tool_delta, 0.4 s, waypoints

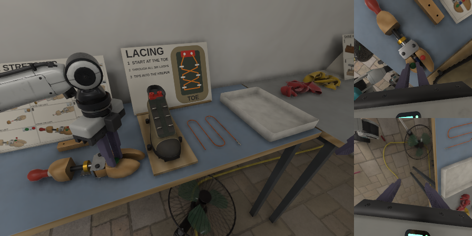R 375 283 203, 13 94 31, 4 -32 95, 84. L -183 365 309, 0 100 0, 30 0 95, 21. Base. Head 4 36. Camera 428, 0 58 81, 100 0 0

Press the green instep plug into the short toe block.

R500500500500500500500 L500500508500500500479 B500500500
